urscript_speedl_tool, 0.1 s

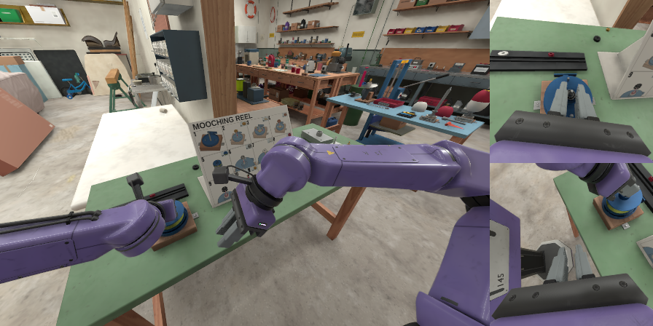R -43 333 194, -56 81 -15, -26 0 97, 18. L -242 391 322, -24 63 74, 95 0 31, 19. Base. Camera 495, 0 58 81, 100 0 0

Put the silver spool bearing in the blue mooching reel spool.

speedl(in_tool([0.000, 0.000, 0.000, 0.00, 0.00, 0.00]), a=5) # right
rq_move(205) # right
speedl(in_tool([0.003, 0.002, 0.002, 0.02, 0.01, -0.02]), a=5) # left
rq_move(231) # left
set_base([0.000, 0.000, 0.00])
